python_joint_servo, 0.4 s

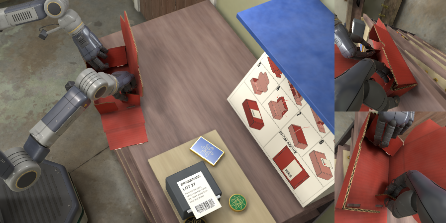R joints -5 19 -12 90 12 -70 -41, 531 -60 803, 24 -20 -95, 60 80 -1, 0, tips 16 42 122, 24 54 124, 6 54 123, -10 43 56, -22 42 51. L joints 48 32 -65 90 54 -70 -87, 515 124 802, 49 5 -87, 7 99 10, 39, tips 15 -22 124, 23 -77 125, 6 -74 124, -10 -41 62, -21 -39 57. Torso joints 558. Base. Camera 320 -788 1878, 24 48 -84, 90 -44 0
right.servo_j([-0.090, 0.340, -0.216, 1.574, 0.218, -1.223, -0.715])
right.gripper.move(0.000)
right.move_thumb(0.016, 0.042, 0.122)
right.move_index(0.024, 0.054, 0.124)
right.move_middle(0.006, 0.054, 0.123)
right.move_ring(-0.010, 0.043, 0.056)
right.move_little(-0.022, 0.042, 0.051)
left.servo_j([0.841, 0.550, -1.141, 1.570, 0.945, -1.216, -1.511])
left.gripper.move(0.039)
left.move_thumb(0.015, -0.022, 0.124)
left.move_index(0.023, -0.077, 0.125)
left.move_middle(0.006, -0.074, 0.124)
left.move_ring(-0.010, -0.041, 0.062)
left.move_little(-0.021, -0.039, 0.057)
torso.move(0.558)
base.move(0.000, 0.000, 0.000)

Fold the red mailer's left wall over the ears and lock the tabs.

right.servo_j([-0.090, 0.346, -0.215, 1.563, 0.219, -1.223, -0.715])
right.move_thumb(0.020, 0.067, 0.110)
right.move_index(0.020, 0.038, 0.116)
right.move_middle(0.005, 0.044, 0.119)
left.servo_j([0.842, 0.527, -1.182, 1.566, 0.844, -1.176, -1.504])
left.gripper.move(0.028)
left.move_thumb(0.015, -0.024, 0.124)
left.move_index(0.023, -0.074, 0.125)
left.move_middle(0.006, -0.074, 0.125)
left.move_ring(-0.010, -0.041, 0.063)
